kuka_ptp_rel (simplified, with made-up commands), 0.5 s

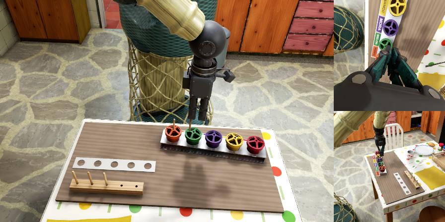R joints 138 32 34 123 -65 -51 2, 606 -161 874, 1 -1 -100, 87 -49 1, 4. Torso joints 531. Camera 1096 -445 1401, -68 26 -68, 35 94 2

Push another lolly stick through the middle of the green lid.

PTP_REL {A1 -0.86, A2 -1.86, A3 0.40, A4 0.47, A5 -0.45, A6 1.49, A7 2.13}
GRIP(0.0)
